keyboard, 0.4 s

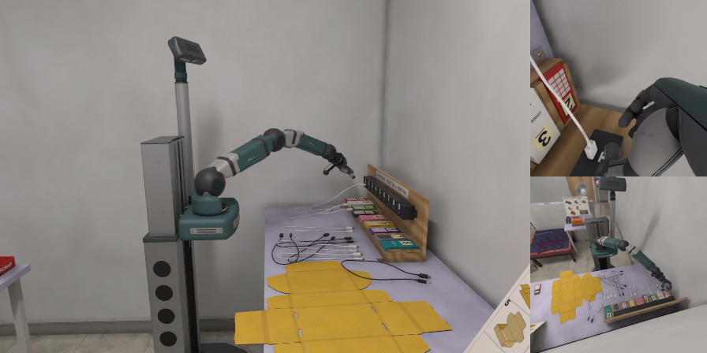R 450 392 1828, 74 67 -7, 10 0 100, 15, tips 17 26 107, 17 68 108, 6 43 74. Base. Camera 580, -1 20 98, 100 3 0

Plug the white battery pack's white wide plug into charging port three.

> a56 f16 w27 q4
